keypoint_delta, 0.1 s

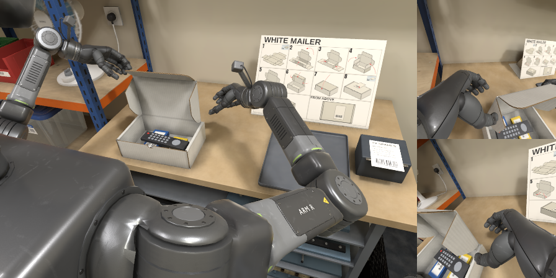R -11 457 751, -78 59 19, 23 0 97, 60, tips 15 9 124, 21 84 125, 4 85 125, -13 85 121, -27 87 110. L -317 372 859, 68 69 -27, -34 -4 -94, 56, tips 15 -11 124, 21 -82 125, 3 -83 125, -13 -83 122, -28 -86 109. Base. Camera 1470, -4 62 78, 100 7 0

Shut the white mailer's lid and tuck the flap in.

R505516506505503474493502493t500496500i500504500m500504500r500504500l500503500 L541450492469522498472529506t500501500i500498500m500500500r500498500 B500500500
